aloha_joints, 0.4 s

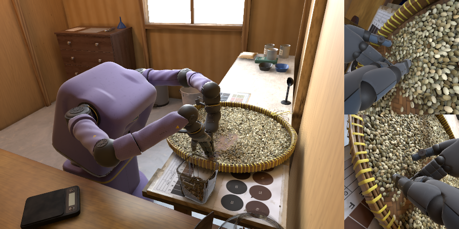R joints 118 37 -76 84 90 -83 -42, 699 -205 37, 24 -35 -91, 13 94 -33, 23, tips 62 75 74, 26 113 100, 7 113 100. L joints 126 -5 -87 50 96 -76 -44, 711 -51 38, 29 32 -90, 2 94 33, 22, tips 63 -75 73, 26 -113 100, 7 -113 100. Torso joints 41. Camera 932 -944 649, -37 80 -48, 92 40 -5
[2.191, -0.080, -1.514, 0.868, 1.677, -1.321, -0.764, 0.27, 0.063, -0.075, 0.073, 0.026, -0.113, 0.100, 0.007, -0.113, 0.100, 2.067, 0.647, -1.329, 1.473, 1.577, -1.445, -0.734, 0.28, 0.062, 0.075, 0.074, 0.026, 0.113, 0.100, 0.007, 0.113, 0.100, 0.041]

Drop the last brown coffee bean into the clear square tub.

[2.191, -0.081, -1.514, 0.867, 1.677, -1.321, -0.764, 0.28, 0.063, -0.075, 0.073, 0.026, -0.114, 0.100, 0.007, -0.114, 0.100, 2.068, 0.645, -1.329, 1.472, 1.577, -1.445, -0.733, 0.28, 0.062, 0.075, 0.074, 0.026, 0.113, 0.100, 0.007, 0.113, 0.100, 0.041]
